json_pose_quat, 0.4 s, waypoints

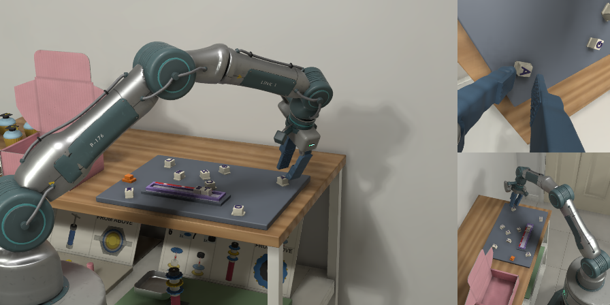R 545 -472 62, 32 29 -90, 66 61 44, 28. Base. Camera -1210 -671 739, 92 18 -34, 18 -98 -2
{"arm": {"position": [0.545, -0.472, 0.062], "rotation": [0.091, 0.394, 0.892, 0.204], "gripper": 0.028}, "base": [0.000, 0.000, 0.000]}

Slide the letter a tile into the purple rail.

{"arm": {"position": [0.548, -0.470, 0.043], "rotation": [0.091, 0.398, 0.890, 0.204]}}
